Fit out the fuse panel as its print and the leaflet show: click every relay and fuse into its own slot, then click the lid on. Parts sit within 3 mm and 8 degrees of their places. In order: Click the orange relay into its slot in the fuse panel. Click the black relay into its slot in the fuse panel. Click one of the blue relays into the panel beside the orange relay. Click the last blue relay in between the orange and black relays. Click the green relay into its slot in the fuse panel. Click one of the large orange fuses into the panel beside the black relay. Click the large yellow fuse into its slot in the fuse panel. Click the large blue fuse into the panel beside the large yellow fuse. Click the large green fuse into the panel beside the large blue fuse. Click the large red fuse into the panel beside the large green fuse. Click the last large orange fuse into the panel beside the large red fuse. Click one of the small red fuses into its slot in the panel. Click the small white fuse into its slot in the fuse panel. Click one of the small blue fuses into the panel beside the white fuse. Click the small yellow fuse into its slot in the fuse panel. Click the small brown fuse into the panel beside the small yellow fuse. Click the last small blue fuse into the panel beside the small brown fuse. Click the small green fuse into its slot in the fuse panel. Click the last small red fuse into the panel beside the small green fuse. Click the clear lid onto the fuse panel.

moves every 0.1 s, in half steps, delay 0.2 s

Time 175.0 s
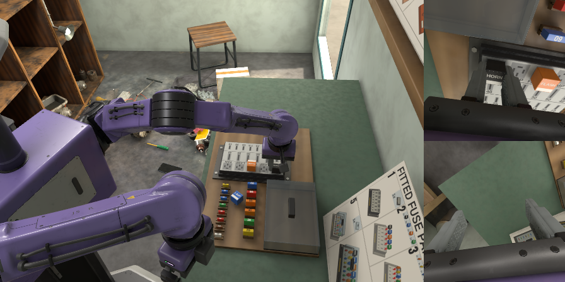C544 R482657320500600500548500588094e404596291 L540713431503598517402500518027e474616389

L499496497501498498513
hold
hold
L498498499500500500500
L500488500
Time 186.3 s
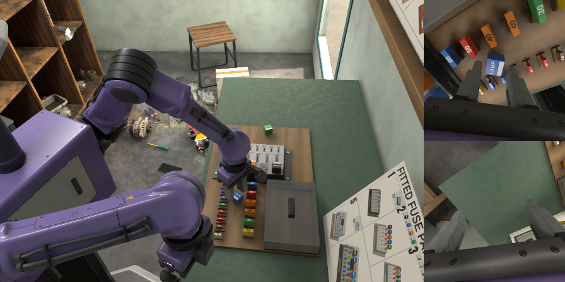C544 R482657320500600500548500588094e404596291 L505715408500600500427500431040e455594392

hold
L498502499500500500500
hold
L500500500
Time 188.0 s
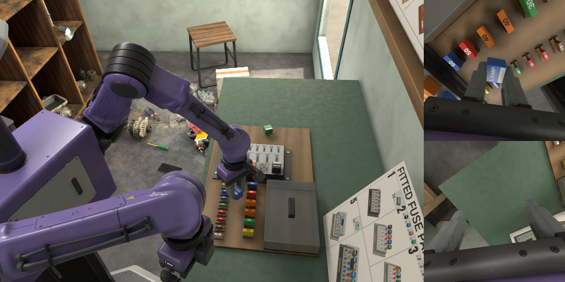C544 R482657320500600500548500588094e404596291 L506712408500600500417500445027e454592395

L508462508500550500500
L509462508500550500500
L512466512500550500500
L516466513500550500500
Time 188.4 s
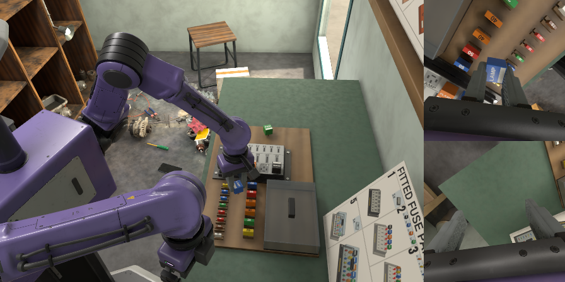C544 R482657320500600500548500588094e404596291 L506706409500600500405500468027e451588399

L517470516500550500500
L520472519502550501500
L521476522502550501500
L523480523500550500500
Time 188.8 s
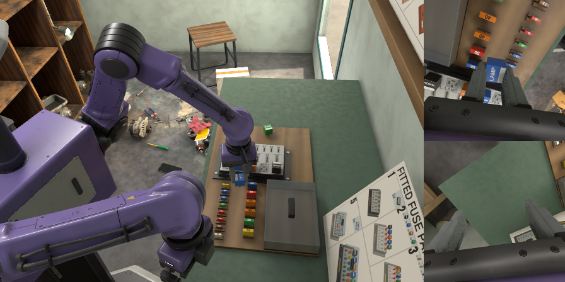C544 R482657320500600500548500588094e404596291 L509700411500600499400500501027e449586404

L525484524500550500500
L526486526500550500500
L528490527500550500500
L528494527500548500500
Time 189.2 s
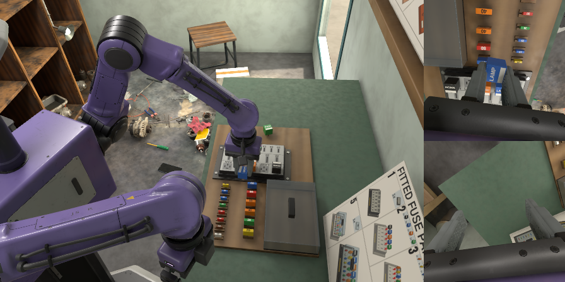C544 R482657320500600500548500588094e404596291 L512697415500600500404500527027e451585410

L528496527500548500500
L528498527500550500500
L528500527500550500500
L528504527500550500500
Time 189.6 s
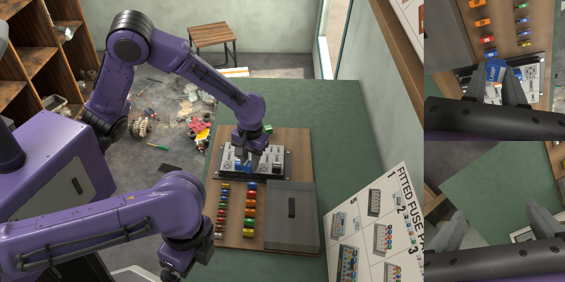C544 R482657320500600500548500588094e404596291 L517695420500600500417500556027e454585416

L528506527500550500500
L528508527500550500500
L528508527500550500500
L527512524501550498500
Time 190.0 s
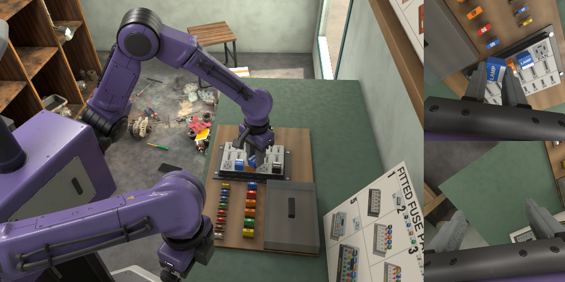C544 R482657320500600500548500588094e404596291 L521695424500600499435500576027e457587423

L525516524501550498500
L524520521501550498500
L522524520500550500500
L518528519500550500500
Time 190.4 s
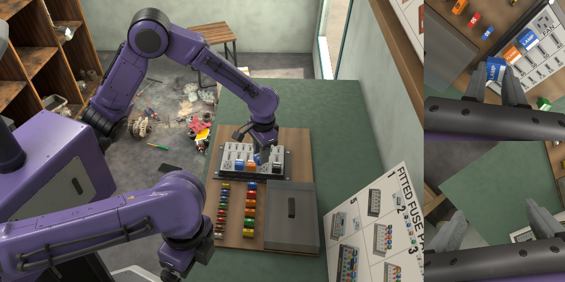C544 R482657320500600500548500588094e404596291 L527697429500600500463500593027e461590430

L513532514500550500500
L509534508500550500500
L507536505500544500500
L503536503500536500500
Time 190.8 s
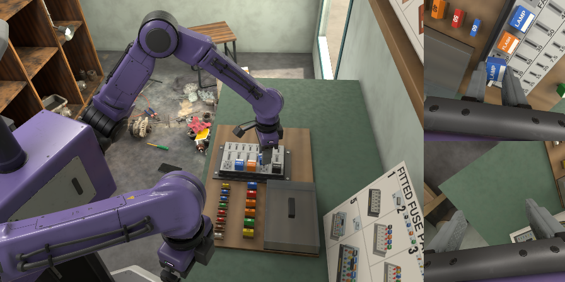C544 R482657320500600500548500588094e404596291 L530702432499600500492500600027e465594436

L502532501500524500500
L499524502
L500516500
L500512500501502498500
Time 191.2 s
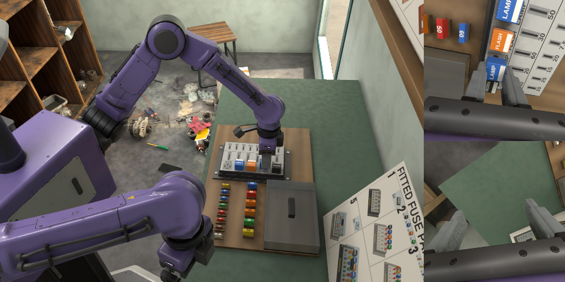C544 R482657320500600500548500588094e404596291 L531707433499600500513500599027e468598439

L502514501
L502516501
L502518501
hold
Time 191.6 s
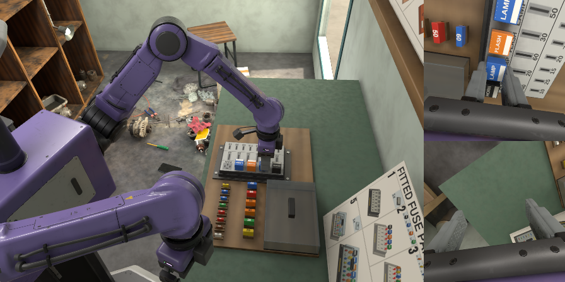C544 R482657320500600500548500588094e404596291 L531710432499600500517500599027e469599439

hold
hold
L502518501
L502522501
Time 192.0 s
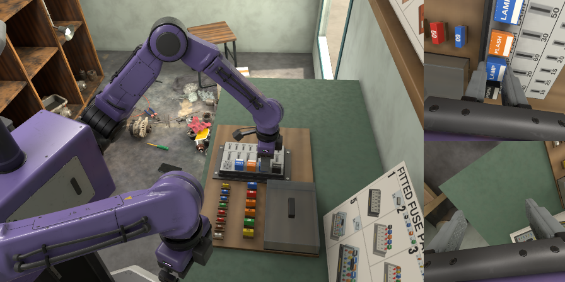C544 R482657320500600500548500588094e404596291 L530711432500600500517500598027e470599439

L502528501
L502530501
L502530501
hold
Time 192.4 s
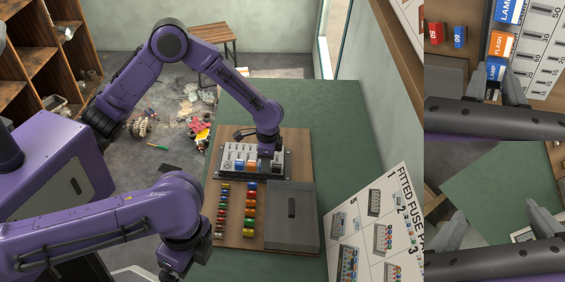C544 R482657320500600500548500588094e404596291 L531712432500600501517500598027e470600439

hold
hold
L502532501
L502534501
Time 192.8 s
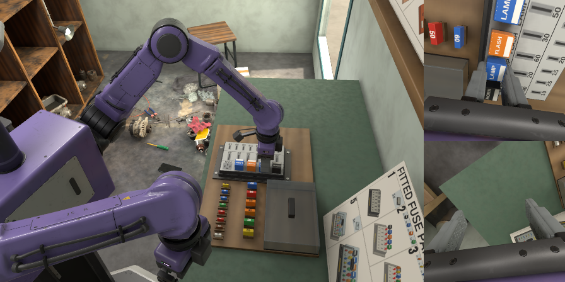C544 R481657320500600500548500588094e404596291 L531712432500600501517499598027e471600439

hold
hold
L501516503
L501500503
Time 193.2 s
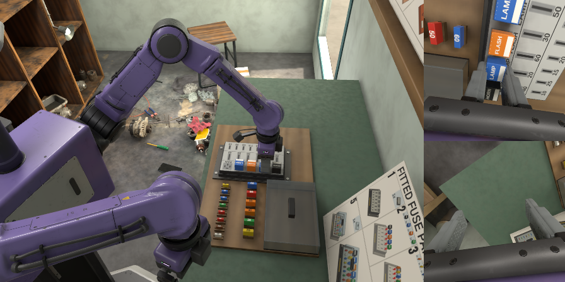C544 R481657320500600500548500588094e404596291 L531712432500600501518499598027e471600438

L501496503
hold
hold
hold
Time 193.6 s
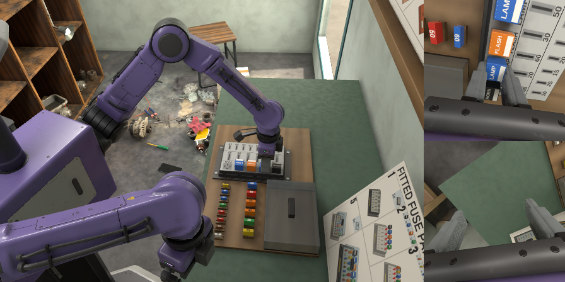C544 R483657320500600500548500588094e404596291 L531712432499600500517500598027e470600439

hold
hold
L500496500500500500513
hold
hold
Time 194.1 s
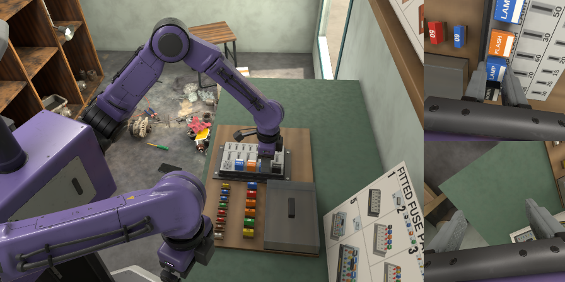C544 R482657320500600500548500588094e404596291 L531712432499600500517500598027e470599439

hold
L500488500
L501466503500498500500
L504456526500494504500
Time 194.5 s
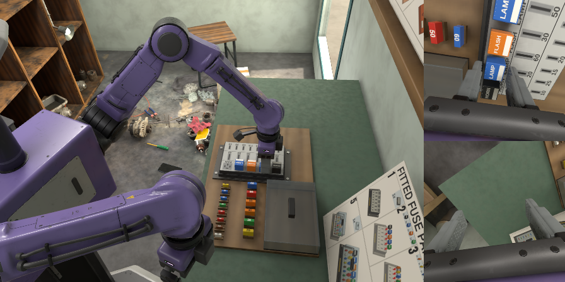C544 R482657320500600500548500588094e404596291 L531711433499600500517500599040e470599439

L507466560502486512500
L513482597503478519500
L516496620503472523500
L519500634501470524500e533558551
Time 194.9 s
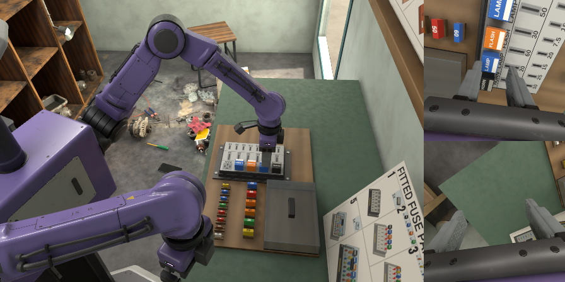C544 R482657320500600500548500588094e404596291 L531706435498600500515500599040e468598440

L519502639500468526500e536572552
L518500636501470524500e537582551
L517502629499470523500
L516508616500474522500
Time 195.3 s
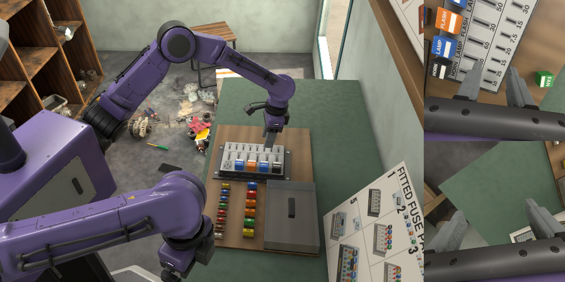C544 R483657320500600500548500588094e404596291 L535705457483599499497501600040e473606448

L512518599498476519500
L509528576498482514500
L504536547498486510500
L501532522
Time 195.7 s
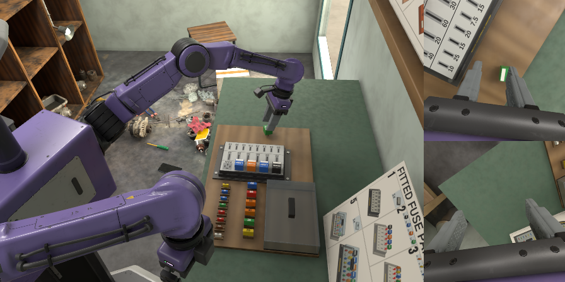C544 R482657320500600500548500588094e404596291 L537706475472596495483501598040e480623455

L499520508
hold
hold
hold
